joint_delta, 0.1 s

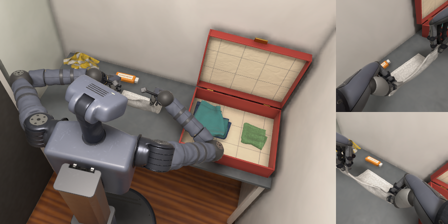R joints 39 43 -48 124 40 -78 65, 484 -109 158, -7 32 -95, 100 3 -6, 0, tips 15 40 125, 21 53 126, 5 51 125, -12 47 122, -28 49 109. L joints 74 44 -86 116 52 -62 66, 504 77 157, -11 -17 -98, -96 28 6, 0, tips 14 -40 125, 20 -52 126, 4 -54 126, -13 -47 122, -27 -49 110. Torso joints 733. Base. Camera -425 -290 1484, 55 6 -83, 20 -98 7

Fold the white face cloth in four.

R466510491521469514514500t504535482i498478490m500492495r500501500l500500500 L476509491524466500521500t505466483i499521491m501511495r500500500l500500500 B500500500
